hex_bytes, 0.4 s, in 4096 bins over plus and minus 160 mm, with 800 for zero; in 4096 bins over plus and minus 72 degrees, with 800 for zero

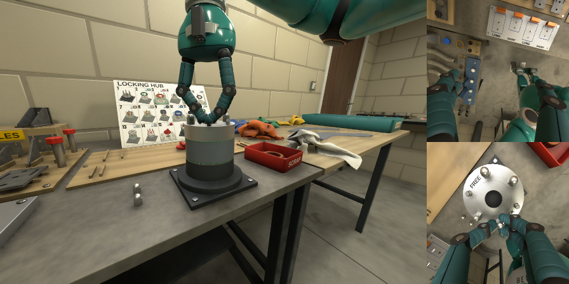R -11 18 253, 0 100 0, 98 0 -21, 1, tips 0 -10 145, 12 9 146, -12 8 146. L -460 -245 -171, 0 100 0, 77 0 64, 126, tips 0 75 145, 12 -74 147, -12 -74 147. Base. Head -40 15. Camera 1018, 0 26 97, 100 0 0

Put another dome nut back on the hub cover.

8268088077FE801C9EFFD8008188038007DA7F18007DB7E5800800800800800800000800800800800800800800800800800800800800800
